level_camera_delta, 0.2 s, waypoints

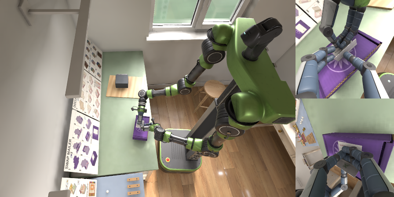R 16 1312 568, -9 76 -64, 6 65 76, 0, tips 0 -6 145, 12 2 145, -12 2 146. L 60 1309 549, -67 61 42, 71 37 60, 20, tips 0 5 144, 12 -31 147, -12 -33 146. Base. Camera 1387, 5 85 52, 100 -6 0

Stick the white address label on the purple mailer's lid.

R500507500500500500501t500501500i500499499m500499500 L500501500500500500501t500500500i500500500m500501500 B500500500
